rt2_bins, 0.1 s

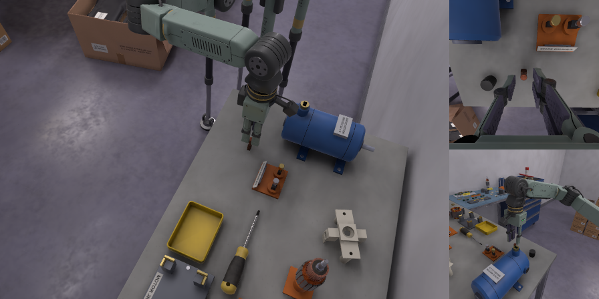R 553 427 80, 0 0 -100, 94 34 0, 30. Camera 985 681 768, -42 -33 -84, -66 75 4

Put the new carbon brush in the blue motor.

0 130 145 135 128 128 128 190
